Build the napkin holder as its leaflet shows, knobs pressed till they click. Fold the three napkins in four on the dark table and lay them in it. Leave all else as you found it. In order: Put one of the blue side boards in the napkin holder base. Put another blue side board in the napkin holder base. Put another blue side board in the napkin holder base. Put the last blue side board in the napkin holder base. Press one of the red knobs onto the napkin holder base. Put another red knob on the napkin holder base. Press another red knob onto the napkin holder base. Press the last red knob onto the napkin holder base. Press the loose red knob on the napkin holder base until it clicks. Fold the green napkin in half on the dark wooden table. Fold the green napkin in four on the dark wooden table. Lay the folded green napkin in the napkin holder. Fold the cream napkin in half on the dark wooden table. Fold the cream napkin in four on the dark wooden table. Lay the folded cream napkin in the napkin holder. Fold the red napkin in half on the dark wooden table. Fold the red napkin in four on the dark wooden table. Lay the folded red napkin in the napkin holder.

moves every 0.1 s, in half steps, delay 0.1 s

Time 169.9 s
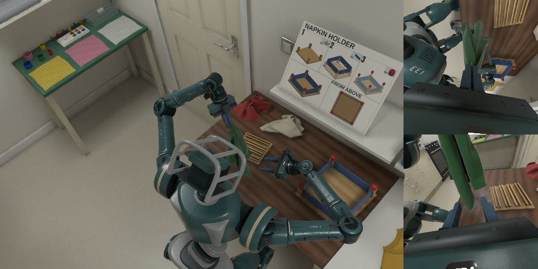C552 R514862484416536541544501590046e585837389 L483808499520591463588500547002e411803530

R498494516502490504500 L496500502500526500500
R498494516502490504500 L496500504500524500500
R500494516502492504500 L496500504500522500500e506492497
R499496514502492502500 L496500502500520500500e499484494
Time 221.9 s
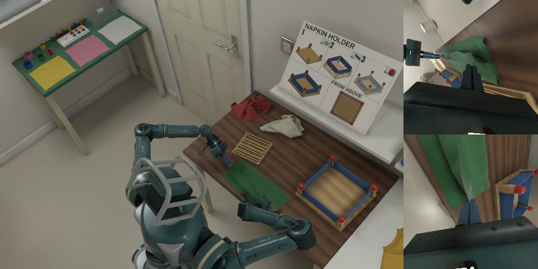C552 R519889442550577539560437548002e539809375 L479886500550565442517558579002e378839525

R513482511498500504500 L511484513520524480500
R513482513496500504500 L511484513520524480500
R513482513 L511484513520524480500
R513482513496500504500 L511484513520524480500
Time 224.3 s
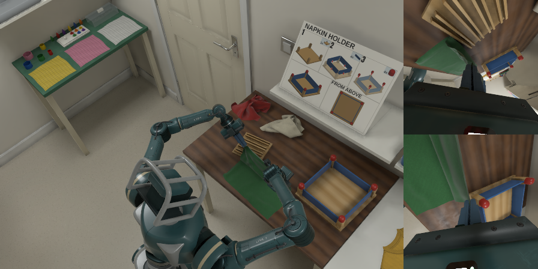C552 R541872461534590526571457556002e536801375 L499872520551570450584446509002e399839525

R520496516496500504500e499504514 L518496516518522482500
R518496516498500504500 L516496515517520484500
R513496513498500504500 L513496513515516486500
R511496509 L511498511513512491500
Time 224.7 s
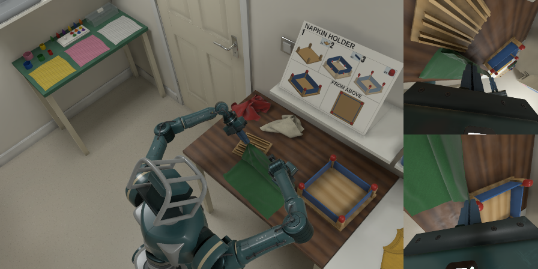C552 R544872465531592525572460557002e535802378 L502871523552570451577437491002e403840524

R509498507498500502500 L509500507509510493500
L504498504
R502500502 L502500502502502498500
hold
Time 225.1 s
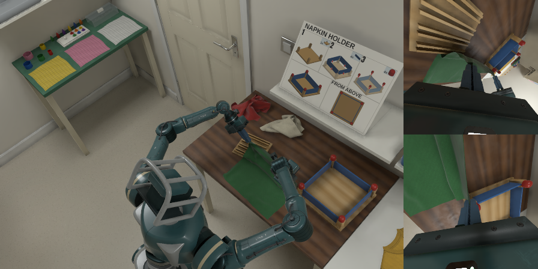C552 R546871466530593524573462557002e535803380 L504871525552571452572434481002e405839524

L500500500
hold
hold
hold
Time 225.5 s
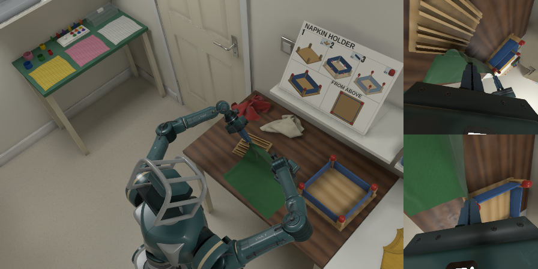C552 R546871466530593524573462557002e535803380 L504871525552571452572433480002e405840524

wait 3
R498500498 L496500498
R493500495500500498500 L493500495500502498500
R489500489502500496500 L489500489
R484502485504500496500 L482502484500504498500
R480504484504500496500 L478502482500504496500
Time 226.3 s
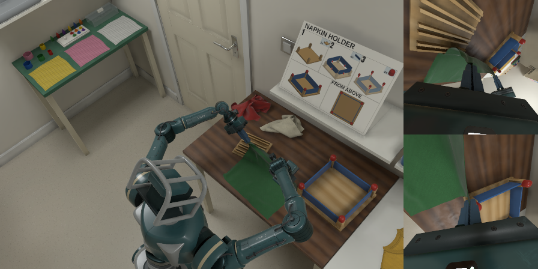C552 R545871465531592524572461557002e535802379 L503871523553570452571433480002e403840524

R476504480504500496500 L474500478497506494500
R472504477505500493500 L467500473497506494500
R469504473505500493500 L465502469497506494500
R467506473505500493500 L465502469497506494500
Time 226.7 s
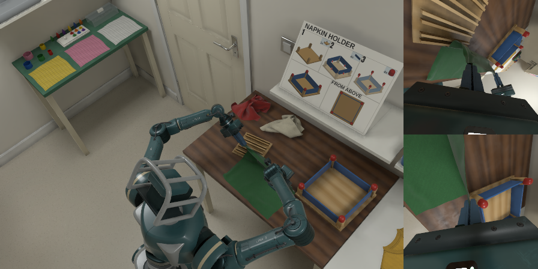C552 R541872462534590527571457556002e536801375 L498871520553568450569431478002e396842525

R469506473505500491500e496490484 L465504471498508496500
R469508473505502491500e497490486 L467506471500506496500e462500500
R469512475505500493500e499496490 L467510471499506494500
R472514477505500493500 L469512473501506494500
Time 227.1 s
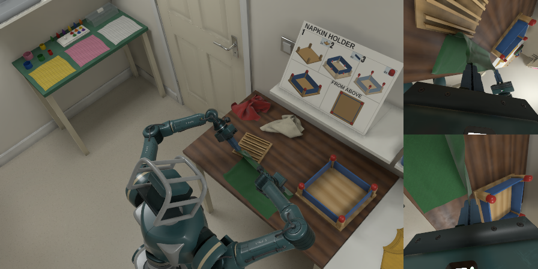C552 R533873455540586531568449553002e535799371 L489872512553566447565428476002e387843525

R474516477505500493500 L471518475502506496500
R476520476505500493500 L474520477502506496500
R476524478505500493500 L474522478502506496500
R476524480505500491500 L476522478504504498500
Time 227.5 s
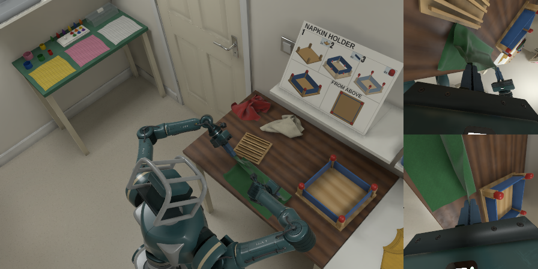C552 R527877450544583535565444551002e536800370 L483875507554564445561426473002e380844525

R478524480505500491500 L478524478504504498500
R480524480505500493500 L478524480502504496500
R482524482504500496500 L478524482502504496500
R484524485504500496500e502508516 L482524484504504498500
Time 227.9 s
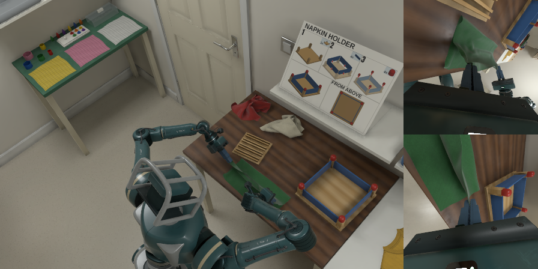C552 R523882445549579538562438549002e537803372 L478881503554564445558425469002e374846524

R485524487504500496500e502510520 L484524485504504498500
R487522489 L485524487502504498500
R489522489502500498500 L487524487502502498500
R491522491 L489524489502502498500
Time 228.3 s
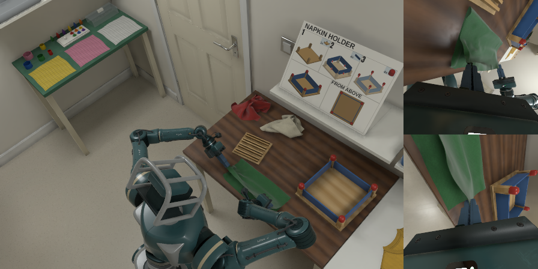C552 R519887442551576540560435547002e538806375 L475886499553564445556424466002e370847523

R491520491 L489524489502502498500
R491520493500500498500 L489524491502502498500
R491520493 L489522491502502498500
R491520493502500498500 L489522491502504500500
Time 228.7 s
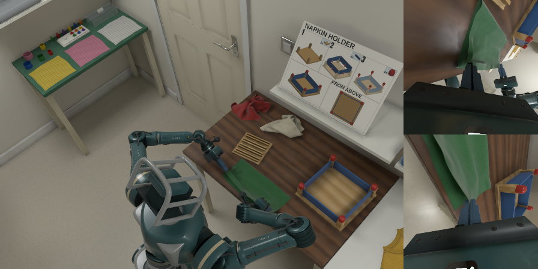C552 R518891441552576540559434547002e538810378 L472891497554564445554424464002e368848522

R493518493e506528503 L489520491
R493516493e506532499 L493516493502502498500
R495514494e506528497 L493514495
R498510496e504516498 L496510496
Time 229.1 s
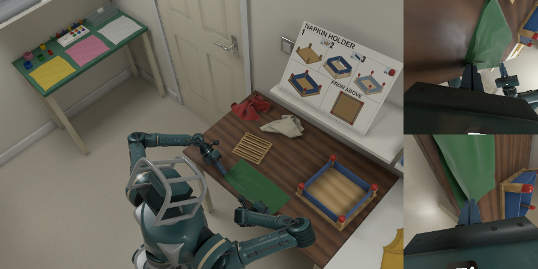C552 R516895439552575541559434546002e539815379 L470895495553564445553424462002e367849521

R500506498e500510500 L498506498
R500502498500500498500
L498502498
hold
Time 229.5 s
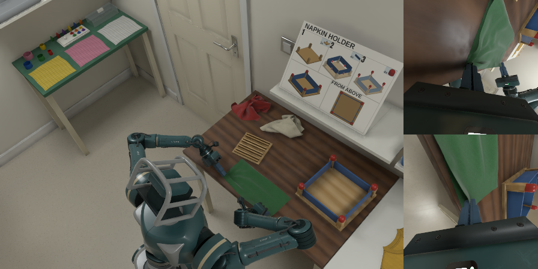C552 R515897439552575541559433546002e540817379 L470897495553564445553424462002e366850521

L500500500
hold
hold
R500500500500500500510 L500498500500500500510
R500498500500500500508 L500496500500500500508
